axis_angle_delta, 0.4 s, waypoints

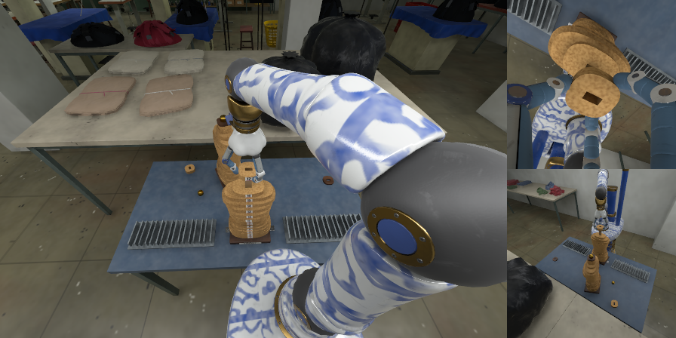R 375 113 398, 0 0 -100, -8 -100 0, 54, tips 0 -33 146, 31 18 146, -31 18 146. Base. Head -7 49. Camera 18 142 808, 66 -8 -75, -12 -99 0

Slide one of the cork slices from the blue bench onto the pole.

position: 0.2 0.2 -2.0; gripper: 3.9; thumb: 0.0 1.9 -0.6; index: -2.5 -1.3 -1.0; middle: 2.4 -1.4 -1.0
base: 0.0 0.0 0.0
head: 0.1 0.0
